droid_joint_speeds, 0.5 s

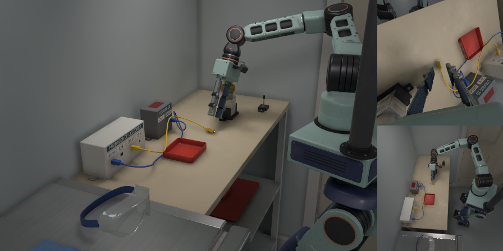R joints 64 75 80 101 -52 66 -158, 505 -9 78, -5 45 -89, -6 89 45, 38. Torso joints 356. Base. Camera -446 1107 652, 64 -66 -40, -72 -69 -2

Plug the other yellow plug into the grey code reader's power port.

[-0.01, 0.01, -0.01, 0.00, -0.01, -0.01, 0.00, 0.72, 0.000, 0.000, 0.000, 0.000]
